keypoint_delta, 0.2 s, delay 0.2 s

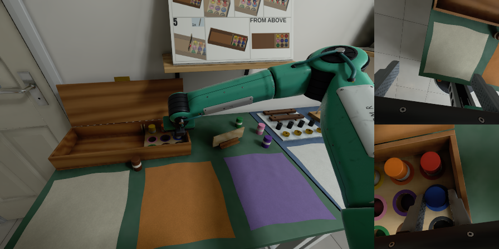R -37 406 498, -8 86 50, 99 0 16, 35. L -425 105 259, 0 100 0, 98 0 21, 110. Base. Head -12 36. Camera 462, 0 59 81, 100 0 0

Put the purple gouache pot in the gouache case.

R540448472 L500500499500500500500499500 B500500500 E501500
